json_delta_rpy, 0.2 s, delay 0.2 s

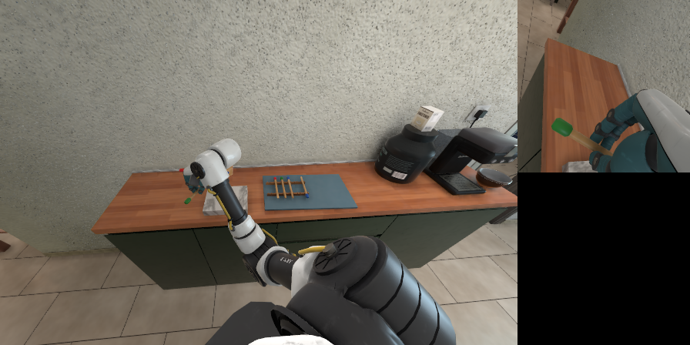R 511 -204 217, 12 6 -99, 93 34 14, 5, tips 15 35 124, 23 55 126, 7 56 125, -10 42 56, -22 42 51. Base. Head -44 40. Camera 53 -63 659, 55 -53 -65, -69 -72 0

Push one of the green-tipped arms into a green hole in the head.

{"arm": {"position": {"x": 2.4, "y": -4.5, "z": -0.8}, "rotation": {"roll": 0.6, "pitch": -0.1, "yaw": 0.0}, "grip": 0.00}}
